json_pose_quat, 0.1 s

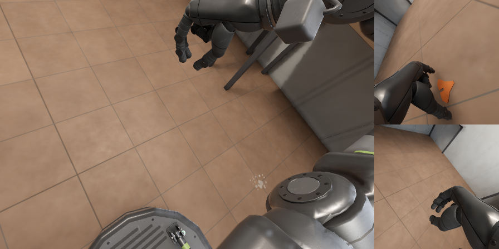R 450 -268 773, -1 0 -100, 94 35 -1, 13, tips 15 33 124, 24 61 125, 7 60 125, -10 40 66, -22 39 60. L 290 291 27, 0 12 -99, -100 -10 -1, 72, tips 16 12 123, 15 -106 124, 6 -44 74, -10 -40 66, -21 -39 60. Base. Head -40 41. Camera 302 -55 996, 17 -48 -86, -55 -77 32
{"right": {"position": [0.450, -0.268, 0.773], "rotation": [0.002, -0.572, -0.820, 0.003], "gripper": 0.013, "thumb": [0.015, 0.033, 0.124], "index": [0.024, 0.061, 0.125], "middle": [0.007, 0.060, 0.125], "ring": [-0.010, 0.040, 0.066], "little": [-0.022, 0.039, 0.060]}, "left": {"position": [0.290, 0.291, 0.027], "rotation": [0.043, -0.740, 0.670, 0.041], "gripper": 0.072, "thumb": [0.016, 0.012, 0.123], "index": [0.015, -0.106, 0.124], "middle": [0.006, -0.044, 0.074], "ring": [-0.010, -0.040, 0.066], "little": [-0.021, -0.039, 0.060]}, "base": [0.000, 0.000, 0.000], "head": [-0.697, 0.715]}

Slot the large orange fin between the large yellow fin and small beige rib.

{"right": {"rotation": [0.002, -0.572, -0.820, 0.004], "thumb": [0.015, 0.032, 0.124], "middle": [0.007, 0.061, 0.125], "little": [-0.021, 0.039, 0.060]}, "left": {"position": [0.289, 0.290, 0.026], "gripper": 0.061, "thumb": [0.016, 0.002, 0.125], "index": [0.015, -0.099, 0.126], "ring": [-0.010, -0.040, 0.065], "little": [-0.021, -0.039, 0.059]}}
